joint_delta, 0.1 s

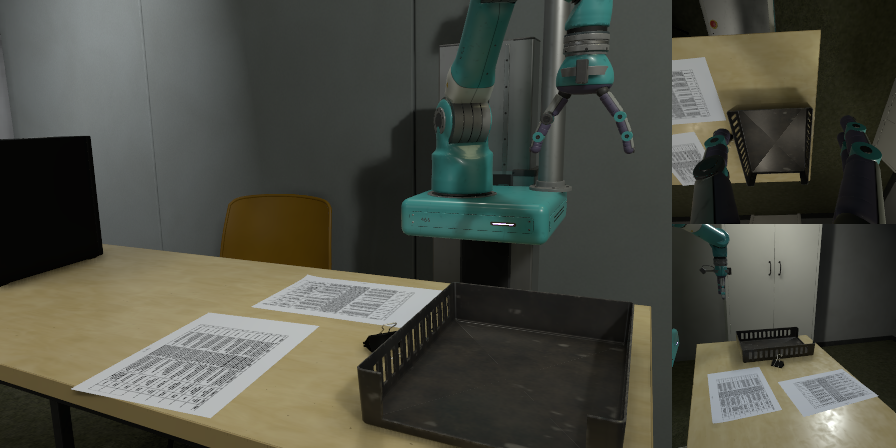R joints -40 24 87 -23 81 -73, 370 265 275, 0 0 -100, 0 100 0, 106, tips 0 -63 122, 10 62 123, -10 62 123. Torso joints 539. Camera 1266 348 323, -86 -47 -18, -48 88 -3

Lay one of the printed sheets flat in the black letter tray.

R545465587523436478500
